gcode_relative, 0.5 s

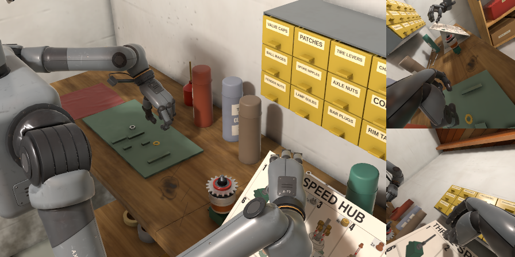R 472 -358 1131, 62 55 -56, 40 39 83, 12, tips 17 32 124, 25 61 124, 6 61 124, -14 61 121. L 502 157 988, 1 0 -100, -22 97 0, 15, tips 17 -24 108, 26 -68 109, 6 -44 75, -13 -40 66. Base. Camera -139 -918 1780, 48 68 -54, 80 -60 -5

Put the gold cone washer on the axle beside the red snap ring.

T2 G91 G1 X4.4 Y21.1 Z-35.3 A-0.4 B0.4 C-1.3 S15.8
